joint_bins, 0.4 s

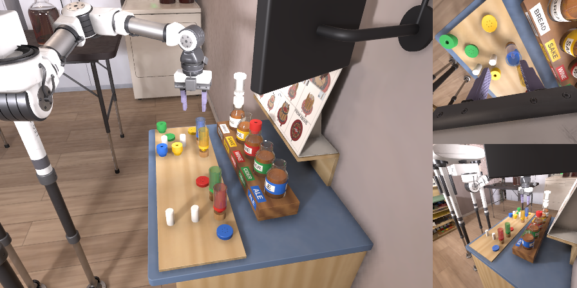R joints -89 107 90 111 75 84 78, 630 244 155, 1 1 -100, 99 -17 1, 54. Torso joints 623. Base. Camera 674 -652 606, 3 83 -56, 100 -3 1

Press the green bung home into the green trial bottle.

83 119 135 151 142 120 152 124 128 128 128 128
